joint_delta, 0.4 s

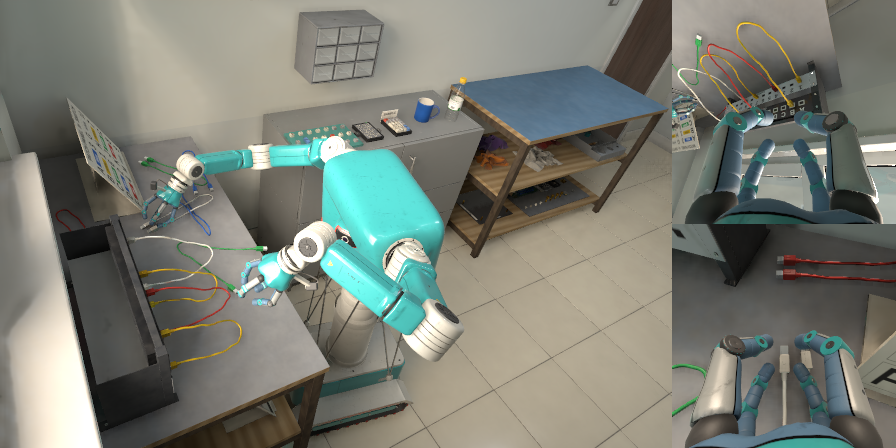R joints 50 49 -28 83 64 -57 132, 670 -290 46, 63 36 -69, -7 -86 -51, 36, tips 0 -25 123, 25 0 123, 0 25 123, -25 0 123. L joints 116 93 -76 115 105 -74 -13, 477 298 324, 54 -21 -82, -31 86 -42, 36, tips 0 25 123, 25 0 123, 0 -25 123, -25 0 123. Torso joints 293. Base. Camera 644 985 1164, -34 -68 -66, -93 33 14

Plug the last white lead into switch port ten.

R482487497486493523486501t500500500i501500500m500500500r500500500 L500500500500500500500499i500500500m500500500r500500500 B500500500
